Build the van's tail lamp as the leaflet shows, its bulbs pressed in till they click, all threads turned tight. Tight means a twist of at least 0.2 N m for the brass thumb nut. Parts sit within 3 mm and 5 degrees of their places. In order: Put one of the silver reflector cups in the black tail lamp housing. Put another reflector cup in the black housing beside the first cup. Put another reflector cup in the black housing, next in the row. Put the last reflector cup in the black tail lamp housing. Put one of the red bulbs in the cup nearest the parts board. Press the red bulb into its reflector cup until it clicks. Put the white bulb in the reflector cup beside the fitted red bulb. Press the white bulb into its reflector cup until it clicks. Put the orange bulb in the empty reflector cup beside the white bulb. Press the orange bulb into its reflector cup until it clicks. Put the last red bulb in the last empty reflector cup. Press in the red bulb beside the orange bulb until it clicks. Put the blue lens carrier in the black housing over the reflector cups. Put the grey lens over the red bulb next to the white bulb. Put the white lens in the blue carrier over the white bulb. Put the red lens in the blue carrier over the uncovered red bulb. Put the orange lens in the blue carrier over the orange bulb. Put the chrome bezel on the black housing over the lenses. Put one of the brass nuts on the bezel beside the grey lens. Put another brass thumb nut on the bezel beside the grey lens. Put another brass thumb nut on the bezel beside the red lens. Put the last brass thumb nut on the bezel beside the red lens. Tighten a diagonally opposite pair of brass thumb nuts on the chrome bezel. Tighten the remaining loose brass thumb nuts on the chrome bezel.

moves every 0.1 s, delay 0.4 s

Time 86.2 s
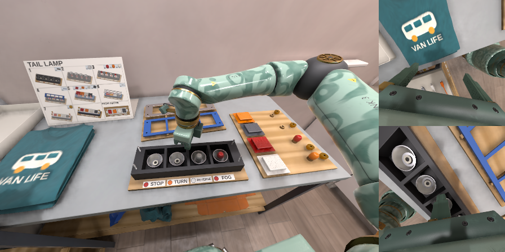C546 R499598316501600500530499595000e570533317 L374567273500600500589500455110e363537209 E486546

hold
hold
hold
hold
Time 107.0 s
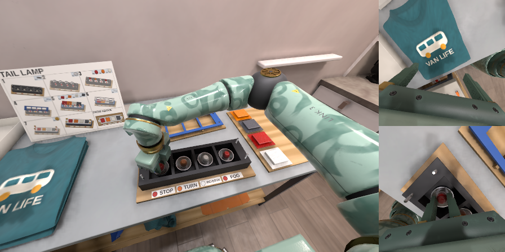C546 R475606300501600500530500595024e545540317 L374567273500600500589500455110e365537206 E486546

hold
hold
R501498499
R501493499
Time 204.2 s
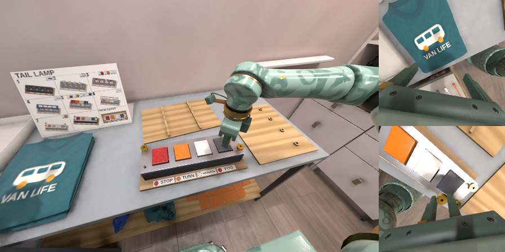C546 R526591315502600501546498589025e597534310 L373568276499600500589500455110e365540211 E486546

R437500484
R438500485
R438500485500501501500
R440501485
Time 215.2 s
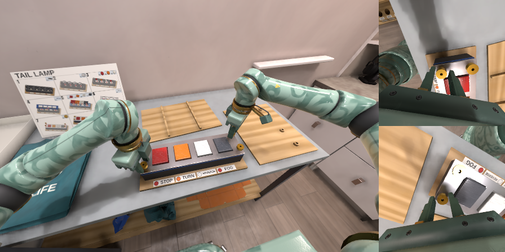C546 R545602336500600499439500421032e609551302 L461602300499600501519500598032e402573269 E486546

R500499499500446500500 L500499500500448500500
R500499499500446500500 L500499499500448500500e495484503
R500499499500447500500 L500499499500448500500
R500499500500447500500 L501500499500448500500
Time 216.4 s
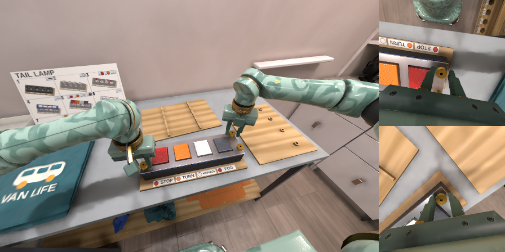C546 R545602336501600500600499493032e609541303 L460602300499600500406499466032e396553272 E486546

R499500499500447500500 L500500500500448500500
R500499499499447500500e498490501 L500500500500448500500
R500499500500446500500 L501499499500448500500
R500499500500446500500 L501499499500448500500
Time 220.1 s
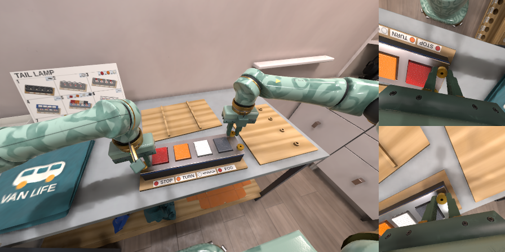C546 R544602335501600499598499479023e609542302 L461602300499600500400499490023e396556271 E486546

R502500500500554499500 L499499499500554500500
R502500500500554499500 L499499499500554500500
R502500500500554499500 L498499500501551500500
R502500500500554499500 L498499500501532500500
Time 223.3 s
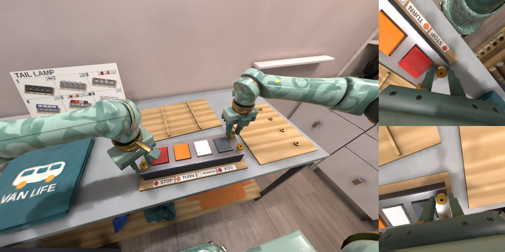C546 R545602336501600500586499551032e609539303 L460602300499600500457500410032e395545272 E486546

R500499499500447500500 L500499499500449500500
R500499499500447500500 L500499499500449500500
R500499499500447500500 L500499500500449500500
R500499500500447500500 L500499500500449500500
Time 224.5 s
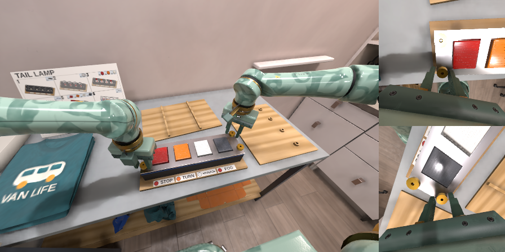C546 R545602336501600500414500550032e608531303 L460602300499600500600501498032e397528273 E486546

R500499500
hold
L500500500
R500499499500504500500 L500500500500504500500
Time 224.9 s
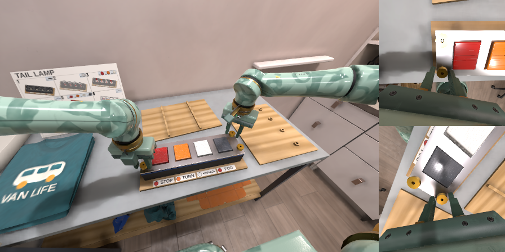C546 R545602336501600500413500550032e607531303 L460602300499600499600501499032e397528273 E486546

R500499499500522500500 L500500500500522500500
R500500500500542500500 L500500500500540500500
R501500500500552500500 L500500500500550499500
R501500500500553500500 L500499500500551499500
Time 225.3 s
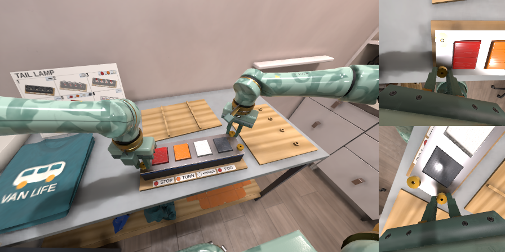C546 R545602336501600500414501550024e607531303 L461602300499600499600501498023e397529273 E486546

R501500500500553499500 L501499500500551499500
R501500500500553499500 L501499500500551500500
R501500500500554500500 L501499500500551500500
R501500500501553500500 L501499499500551499500
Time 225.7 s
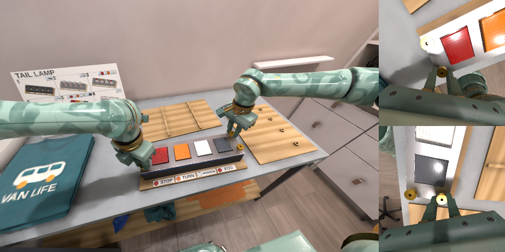C546 R545602336501600500459500591023e608534303 L461602300499600500581500442023e396534273 E486546

R501500500501553500500 L501499499500551499500e498519498
R501500500500554500500 L501499499500551500500
R501500500500554500500 L501499499500551500500
R501500500501553499500e499503501 L501499499500551500500
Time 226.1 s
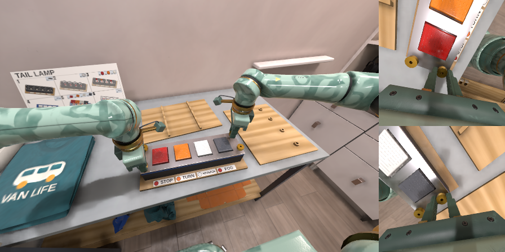C546 R545602336501600500546500589023e609537303 L460602300499600500509500400023e395540273 E486546

R501500500500553499500 L501499499499551500500
R501500500500553500500 L501499499499552500500
R501499500501553500500 L501499498500551500500
R501499500501554499500 L500499498500551500500e502519497
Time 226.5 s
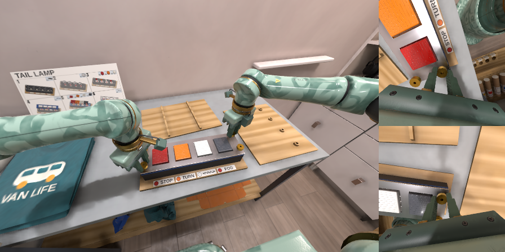C546 R545602336501600499593500537023e609540303 L460602300499600500445500417023e395548272 E486546

R501499500501554499500 L500499498500551500500
R502499500501553499500 L500499498500552500500
R502499500500553500500 L500499499500551500500
R502499500500553500500 L499499499500551500500
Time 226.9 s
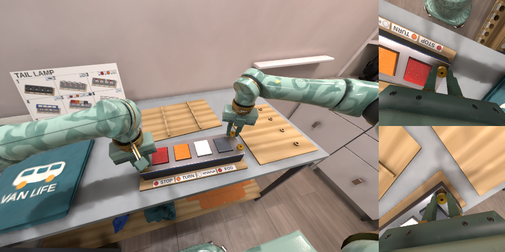C546 R544602335501600499592499460023e609542302 L461602300499600501402499479023e396555271 E486546

R502499500500553499500 L499499499500551500500e504518497
R502499500500553499500 L499499499500551500500
R502499500501554499500 L498499499500551500500
R502499500500550499500 L498499499500547500500
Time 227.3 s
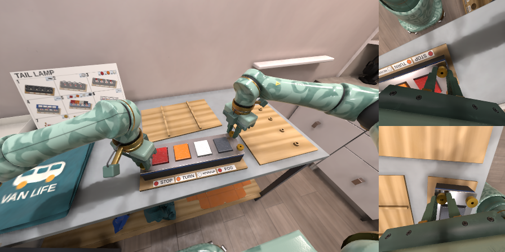C546 R544602335500600499534499406023e609546302 L461602300499600501416499554023e397562271 E486546

R502499500500531499500 L498499500500529500500
R502499500500511499500 L498499500500510501500
hold
L498499500500500501500
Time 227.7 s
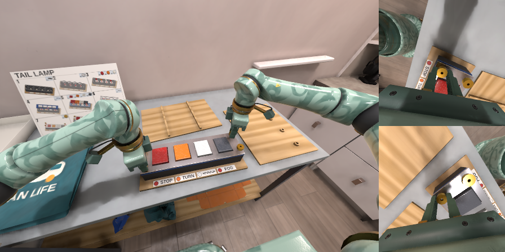C546 R544602335500600500457500410023e609550302 L461602300500600500476500597023e400569269 E486546

Le501501500
hold
hold
R502499500500500499510 L498499500500499501510
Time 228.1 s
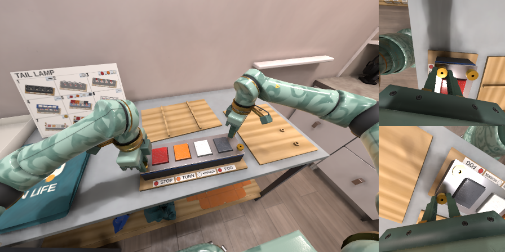C546 R544602335500600500441500419023e609551302 L461602300500600500494500600023e400570269 E486546

R502499500500500499509 L498499500500499501509
hold
L500499499
R499500500500496500500 L500499499500496500500
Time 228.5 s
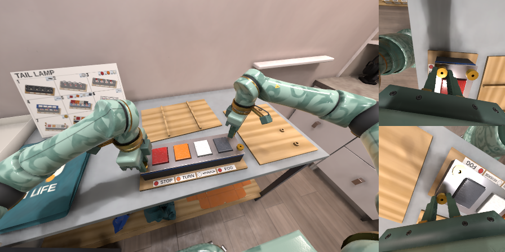C546 R544602336500600500441500419024e609551302 L461602300500600500494500600024e400570269 E486546

R500500499500478500500e500492501 L500499499500478500500
R500499499500458500500 L500499500500459500500
R500499499500449500500 L500499500500451500500
R500500499500447500500 L500500499500449500500e495485502
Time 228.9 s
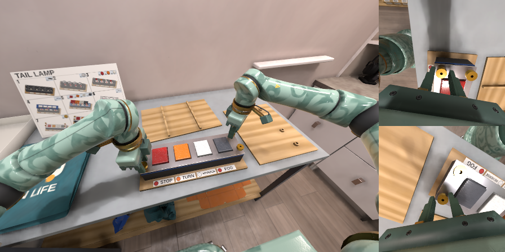C546 R545602336501600500441500419032e609550302 L461602300500600500493500600032e400570269 E486546

R500499500500447500500 L500500499500449500500
R500499500499448500500 L501499499500449500500
R500499499499447500500 L501499499500448500500
R500499499500447500500 L500499500500448500500e497485502
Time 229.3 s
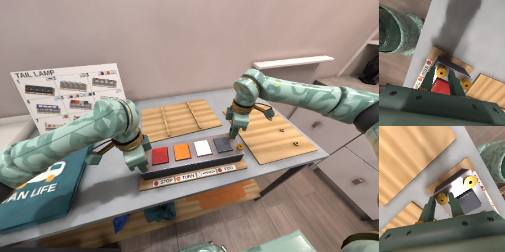C546 R545602336501600500499500400032e609546302 L460602300499600500437499578032e398563270 E486546

R500499500500447500500 L499499500500449500500
R500499499500447500500 L500499499500449500500
R500499499500448500500 L500499499500449500500
R500499500500447500500 L500499499500448500500
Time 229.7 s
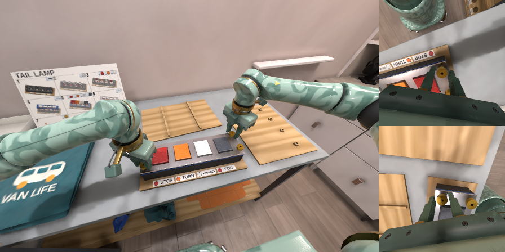C546 R545602336501600499571499430032e609543302 L461602300499600500401499511032e396556271 E486546

R500499500500447500500 L500499499500448500500e500487501
R500500500500447500500 L500499499500449500500
R500500499500447500500 L501500499500449500500
R500499499500448500500 L501500499500449500500
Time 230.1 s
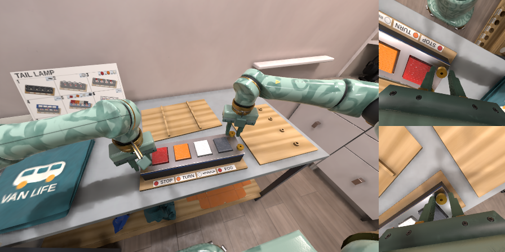C546 R545602336501600500600499502032e609540303 L460602300499600500421499438032e395548272 E486546

R500499499499448500500e500491500 L500499500500449500500
R499499500499447500500 L500499500500449500500
R500499500500447500500 L500499499500448500500
R500499499500447500500 L500499499500448500500
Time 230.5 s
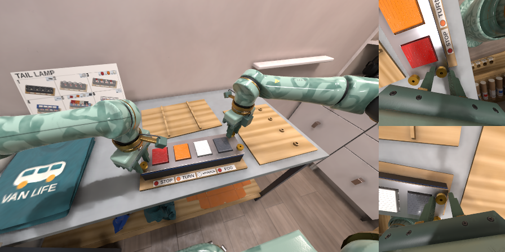C546 R545602336501600500568499573032e608538303 L461602300499600500488500401032e395542273 E486546

R500499499500447500500 L500499499500449500500
R500499500500447500500 L500500499500449500500e502488500
R500499500499448500500 L500500499500449500500
R500500499499451500500 L500499500500452500500
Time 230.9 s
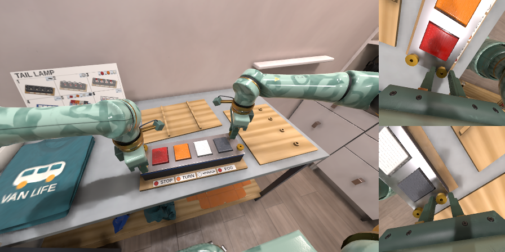C546 R545602336501600500496500600032e608534303 L461602300499600500561501421032e396534273 E486546

R500500499500469500500 L500499500500470500500
hold
hold
hold
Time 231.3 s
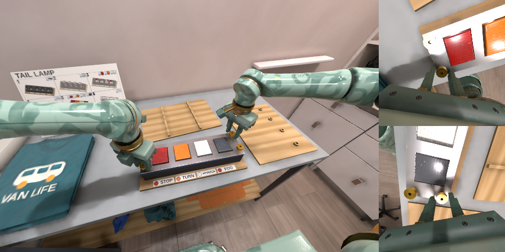C546 R545602336501600500426501567032e608532303 L461602300499600500599501486032e397528273 E486546

R500499500500500500482 L500500499500500500482
hold
hold
hold
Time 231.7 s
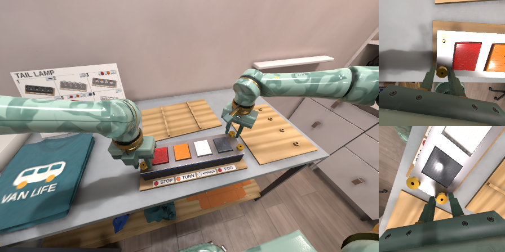C546 R545602336501600500415501552032e608532303 L461602300499600500600501503032e398528273 E486546

R500500499500512500500 L500499499500512500500
R500500499500533500500 L500499499500533500500
R500500499500548500500e502501499 L500499500500546500500
R500500499500553500500 L500499500500551500500
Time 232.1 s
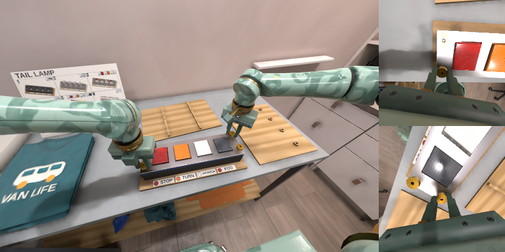C546 R545602336501600500415501552024e607532303 L461602300499600500600501504023e398528273 E486546

R500500500501553500500 L500499500500552499500
R500500500501552500500 L500499500500551499500
R500500500501553500500 L500499499500551500500
R500500500501554500500 L501499499500552500500e499518500
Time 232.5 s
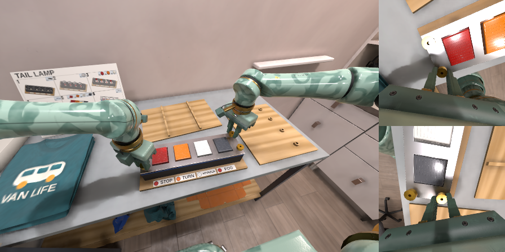C546 R545602336501600500462501592023e608533303 L460602300499600500584501445023e396533273 E486546

R500500500501553500500 L501499499500552500500
R500500500501553500500 L501499499499552500500
R500500501501553500500 L501499499499552500500
R501500501501553500500 L500499499500551500500
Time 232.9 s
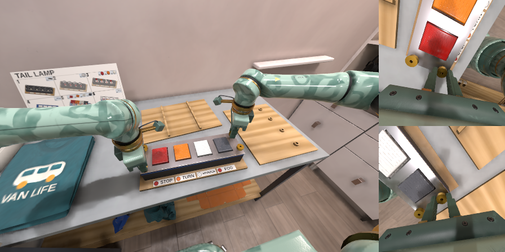C546 R545602335501600500540500592023e608536303 L460602300499600500521500402023e395540273 E486546

R501500501501554500500 L500499499500552500500
R501500501501553500500 L500499499500552500500
R501500501501553499500 L500499499500551500500e501518498
R501500501501553499500 L500499499500551500500
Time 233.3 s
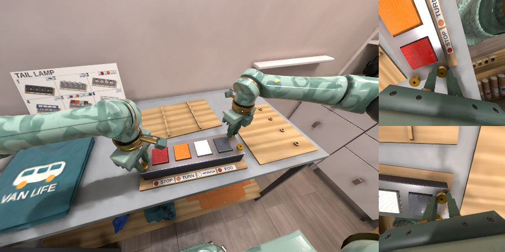C546 R545602335501600499593499536023e609539303 L461602300499600500447499415023e395546272 E486546

R502500501501553499500e501504499 L500499499500552500500
R502500501501553499500 L500498499500552500500
R502500501501553499500 L500498499500551500500
R502500501501553499500 L499498499500551500500e503518497
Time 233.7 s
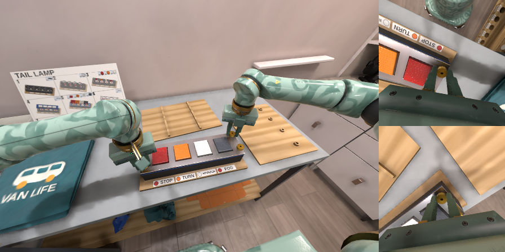C546 R544602335501600499591499458023e609543302 L461602300499600501403499477023e396554272 E486546

R502499501501553499500 L499498499500551500500
R502499501501554499500 L499498499500552500500
R503499500500554499500 L499498499500552500500
R503499500500553499500 L499498500500552500500
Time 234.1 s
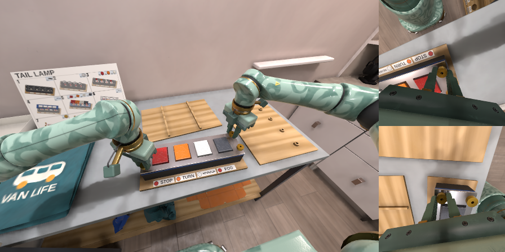C546 R544602335500600499534499406023e609546302 L461602300499600501415499552023e397561271 E486546

R503499500500541499500 L499498500500540500500e505513498
R502499500500520499500 L498498500500519501500
hold
hold
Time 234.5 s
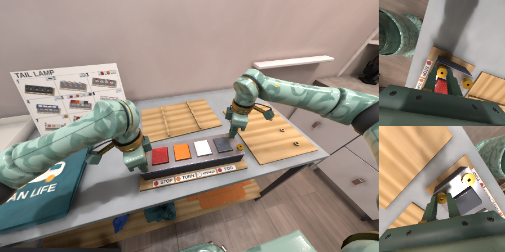C546 R544602335500600499456500410023e609550302 L461602300500600500476500597023e399568269 E486546

R502499500500500499510 L499498500501500501510
R503499500500500499509 L499498500501500501509
hold
R500500499
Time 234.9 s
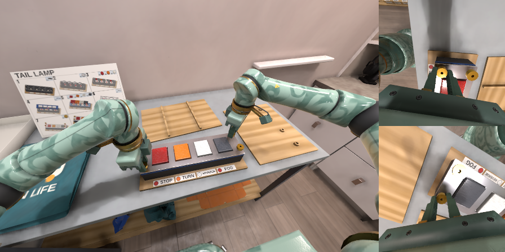C546 R544602336500600499440500420023e609550302 L461602300500600500493500600023e400570269 E486546

R499500499500496500500 L500500499500496500500
R500500499500478500500e501493500 L500500499499477500500
R500499500500458500500 L500499499499458500500
R500499500500449500500 L500499499500449500500
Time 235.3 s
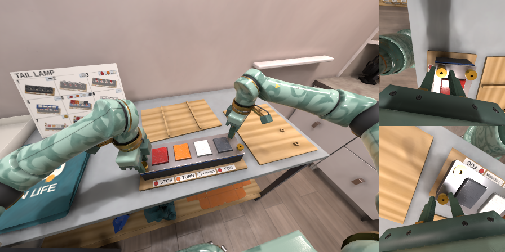C546 R545602336501600499440500420032e609550302 L461602300499600501494499600032e400570269 E486546

R500499499500447500500 L500500499500447500500e495485502
R500499499500448500500 L500499499500448500500
R500499499500448500500 L500499500500448500500
R500499499500447500500 L500499500500447500500
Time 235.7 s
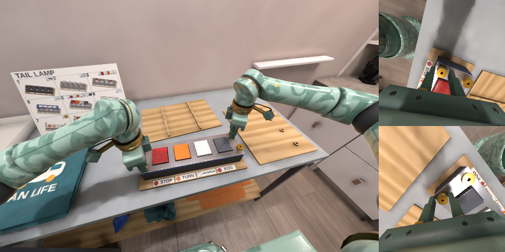C546 R545602336501600500488500401032e609547302 L460602300499600500444499583032e398564270 E486546

R500499500500447500500 L500499499500447500500e497485502
R500499500499448500500 L500499499500448500500
R500499499499448500500 L500499499500448500500
R500499499500448500500 L500499500500448500500
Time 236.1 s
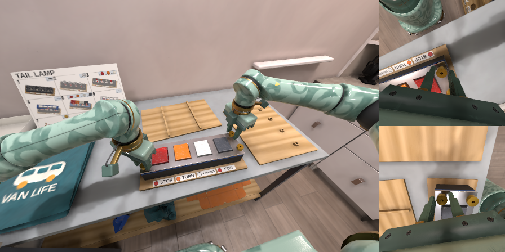C546 R545602336501600500563499422032e609544302 L460602300499600500402499518032e396557271 E486546

R500499500500448500500 L501499499500448500500
R500499500500447500500e499490500 L500499499500447500500e500486502
R500500499500447500500 L500499499500447500500
R500499499500447500500 L500499499500447500500
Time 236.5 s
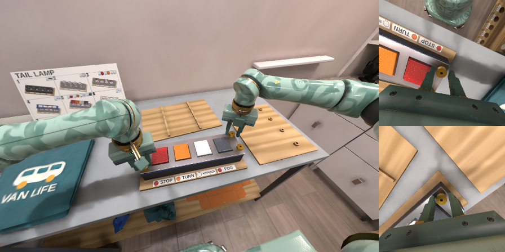C546 R545602336501600499599499489032e609541303 L460602300499600500418499443032e395550272 E486546

R500499499500448500500 L501499499500448500500
R500500499500448500500 L501500499500448500500
R499500500500448500500 L500500500500448500500
R500499500499448500500 L500499500500448500500
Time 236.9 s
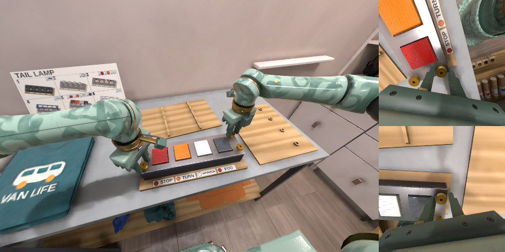C546 R545602336502600500577499564032e608538303 L460602300499600500485500401032e395542272 E486546

R500499500499448500500 L500499499500448500500e502487500
R500499499500447500500 L500499499500447500500
R500499499500447500500 L500499499500447500500
R500499499500448500500 L500499500500447500500
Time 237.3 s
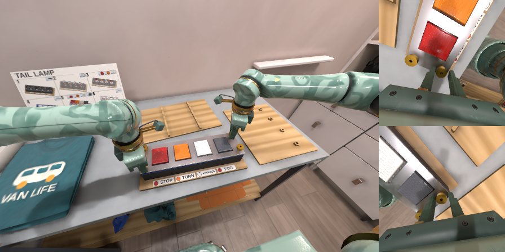C546 R545602336501600500499500600032e608535303 L461602300499600500567501425032e396535273 E486546

R500500500500451500500 L500500500500451500500
R500499500500469500500 L500500499500470500500
L500499499500490500500
hold
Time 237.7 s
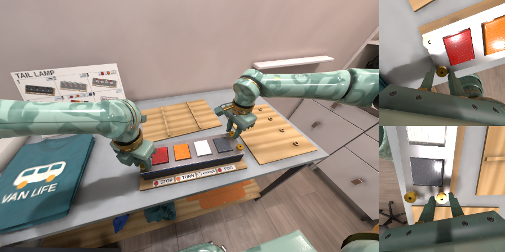C546 R545602336501600500435501576032e608533303 L461602300499600500599501486032e397529273 E486546

hold
R500500499500500500482 L500499500500500500482
hold
hold
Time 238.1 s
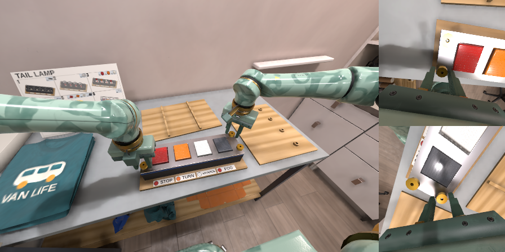C546 R545602336501600500417501556032e608532303 L461602300499600500599501513032e398526273 E486546

hold
R500500499500504500500e500498500 L500500499500504500500
R500500499500522500500e500499500 L500500499500522500500
R500500499500542500500 L500500499500542500500
R501500500500551500500 L500499499500551500500
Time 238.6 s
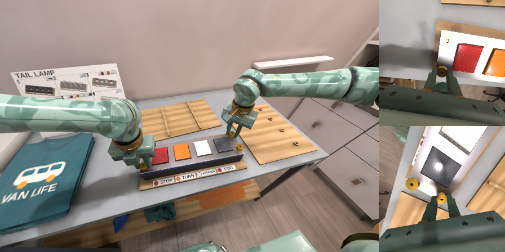C546 R545602336501600500417501556023e608532303 L461602300499600500599501513023e398526273 E486546

R501500500500552500500 L500499500500552500500
R501500500500553500500 L501499500500553500500
R500500500500553500500 L501499499500553500500e497520500
R500500500501553500500 L501499499499553499500
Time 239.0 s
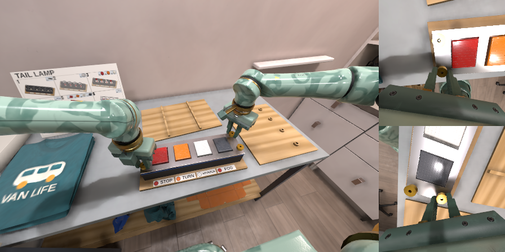C546 R545602336501600500447501585023e608533303 L460602300499600500596501471023e397531273 E486546

R500500500501552500500 L501499499499552499500
R501500500501552500500e500504500 L501499499500552499500
R501500500501552500500 L501499499500552500500
R501500501501552500500 L501499499500552500500
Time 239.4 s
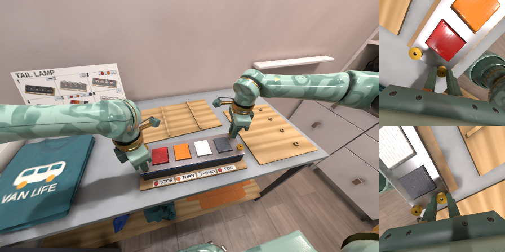C546 R545602335501600500524500597023e608536303 L460602300499600500547501412023e396538273 E486546

R501500501501553500500 L501499499500553500500
R501500501501553500500 L501499499500553500500
R501500501501553499500 L501499498500553500500
R502500501501553499500 L501499498499552500500e501518498
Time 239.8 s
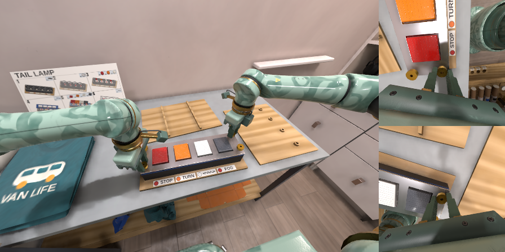C546 R545602335501600499586500552023e609539303 L460602300499600500470500405023e395545272 E486546

R502500501501553499500 L500499498499552500500
R502500501501552499500 L500499498500552500500
R502499501501552499500 L500499498500553500500
R502499501501553499500e501505499 L500499498499553500500
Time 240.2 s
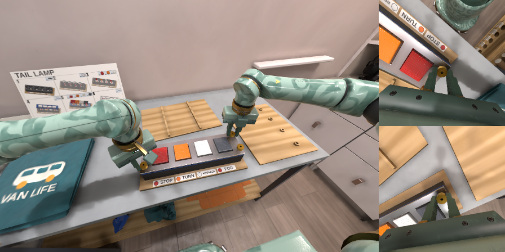C546 R544602335501600499597499475023e609542302 L461602300498600501411499455023e396552272 E486546

R502499501501553499500 L499499498500552500500
R502499501501553499500 L499499499500553500500e504519497
R502499500500552499500 L499499499500553500500
R503499500500553499500 L499499499500553501500
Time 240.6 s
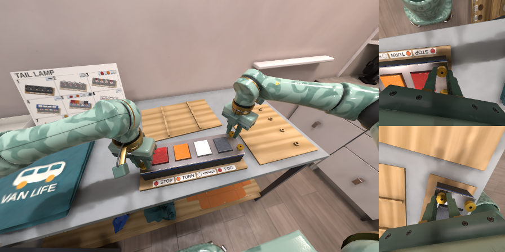C546 R544602335500600499551499414023e609545302 L461602300499600501405499532023e397559271 E486546

R503499500500549499500 L498499499500548501500e506516497
R502499500500531499500 L498499500500530500500
hold
L498499500
